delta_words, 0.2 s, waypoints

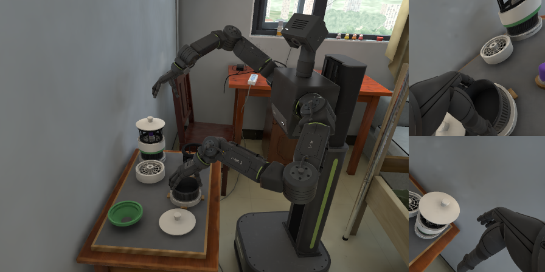R -155 458 1248, 0 100 0, -99 0 -10, 81, tips 13 -10 103, 18 89 104, 3 90 105, -11 90 102, -24 88 86. L -44 662 877, 0 100 6, 100 0 1, 81, tips 12 13 102, 18 -93 103, 3 -92 105, -11 -88 102, -24 -82 89. Base. Camera 742, 2 46 89, 100 -3 0

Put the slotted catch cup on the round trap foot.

R left 1 down 1 tipaway 0 L left 1 down 2 away 1 tipaway 0 close 2t497482502i499519505m501512501r502508501 B500500500
